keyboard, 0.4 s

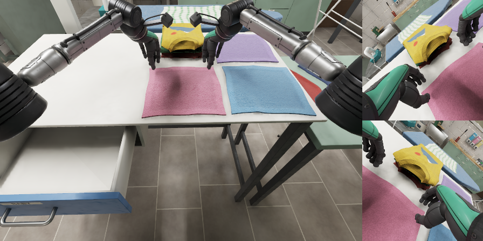R 100 353 585, -6 100 -5, -14 4 99, 32, tips 15 23 124, 21 70 125, 4 71 125, -13 71 122, -28 73 110. L -98 351 581, 7 100 -4, -14 -3 -99, 31, tips 15 -24 124, 21 -70 126, 4 -70 125, -13 -70 122, -27 -72 109. Base. Head 0 42. Camera 1283, 0 76 65, 100 0 0

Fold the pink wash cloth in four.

R> a1 f8 s1 x1 L> d4 f9 s2
